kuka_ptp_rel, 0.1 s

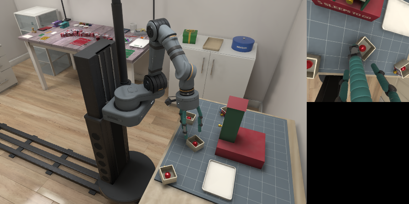R joints -40 73 -3 131 -11 45 -101, 428 -59 77, 20 -12 -97, 80 -55 23, 80. Torso joints 666. Base. Camera 561 -795 804, -32 73 -61, 92 40 0

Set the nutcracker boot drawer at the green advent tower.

PTP_REL {A1 -0.08, A2 0.12, A3 0.68, A4 1.18, A5 0.81, A6 -2.20, A7 -0.11}
